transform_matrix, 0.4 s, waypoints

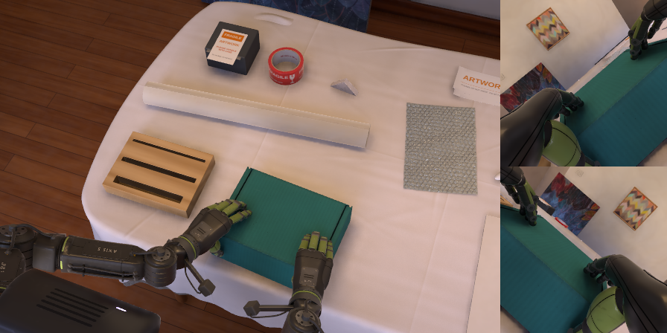R 474 -146 63, 48 8 -87, 86 15 49, 96, tips 15 -11 123, 21 103 125, 4 105 125, -13 99 122, -27 97 106. L 488 38 63, 46 -17 -87, -82 29 -49, 96, tips 17 10 123, 21 -103 125, 4 -104 125, -13 -101 122, -28 -99 105. Base. Camera -55 -309 1353, 47 24 -85, 36 -93 -7
right matrix: -0.170 0.858 0.485 0.474 0.986 0.148 0.083 -0.146 -0.001 0.492 -0.871 0.063; gripper: 0.096; thumb: 0.015 -0.011 0.123; index: 0.021 0.103 0.125; middle: 0.004 0.105 0.125; ring: -0.013 0.099 0.122; little: -0.027 0.097 0.106
left matrix: -0.339 -0.820 0.461 0.488 -0.941 0.293 -0.172 0.038 0.006 -0.492 -0.871 0.063; gripper: 0.096; thumb: 0.017 0.010 0.123; index: 0.021 -0.103 0.125; middle: 0.004 -0.104 0.125; ring: -0.013 -0.101 0.122; little: -0.028 -0.099 0.105
base: 0.000 0.000 0.000

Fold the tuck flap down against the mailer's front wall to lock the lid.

right matrix: -0.181 0.751 0.636 0.480 0.983 0.138 0.116 -0.146 -0.001 0.646 -0.763 0.047; gripper: 0.085; thumb: 0.015 -0.009 0.124; index: 0.021 0.099 0.125; middle: 0.005 0.102 0.126; ring: -0.012 0.099 0.122; little: -0.028 0.097 0.106
left matrix: -0.343 -0.717 0.607 0.494 -0.939 0.258 -0.226 0.035 0.005 -0.648 -0.762 0.047; gripper: 0.083; thumb: 0.017 0.002 0.126; index: 0.021 -0.100 0.126; middle: 0.004 -0.101 0.126; little: -0.028 -0.100 0.105
base: 0.001 0.000 0.000
